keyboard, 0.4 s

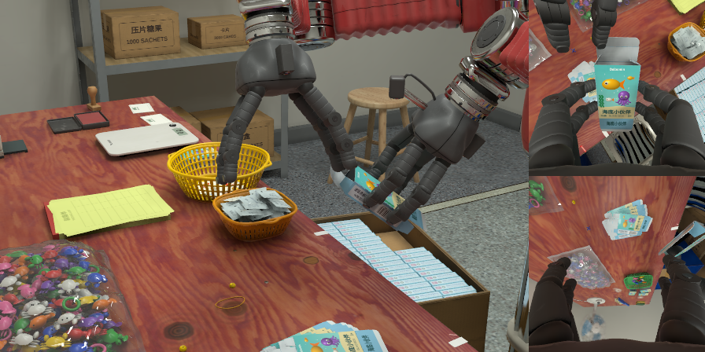R 24 289 732, 11 90 -41, 96 1 30, 126, tips 18 -74 147, 18 74 147, -18 74 147, -18 -74 147. L 152 348 778, -57 82 9, 16 0 99, 52, tips 18 34 146, 18 -34 147, -18 -34 147, -18 34 146. Camera 541, 0 38 92, 100 1 0

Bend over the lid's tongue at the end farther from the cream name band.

R> d8 f15 s3 L> x15
